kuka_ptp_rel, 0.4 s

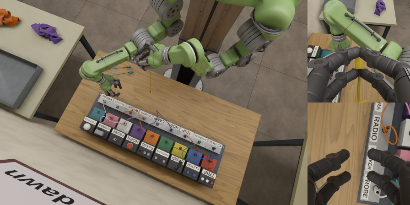R joints 33 -15 87 28 78 -150 24, 432 -350 215, -6 34 -94, 98 18 0, 24, tips 18 -20 147, 18 20 147, -18 20 147, -18 -20 147. L joints -41 -8 88 72 85 -135 121, 341 -217 552, 7 -78 -62, -100 -9 0, 0, tips 18 5 145, 18 -4 145, -18 -7 147, -18 10 147. Torso joints 828. Base. Camera 651 -7 1237, -23 -10 -97, -40 92 0

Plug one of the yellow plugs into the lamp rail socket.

R: PTP_REL {A1 0.31, A2 0.33, A3 -0.30, A4 -0.14, A5 0.08, A6 -0.05, A7 -0.27}
R: GRIP(23.8)
L: PTP_REL {A1 -0.46, A2 0.44, A3 -0.27, A4 -0.25, A5 -0.52, A6 0.14, A7 0.00}
SET_base({forward 0.2, left 0.5, turn_left 0.02})
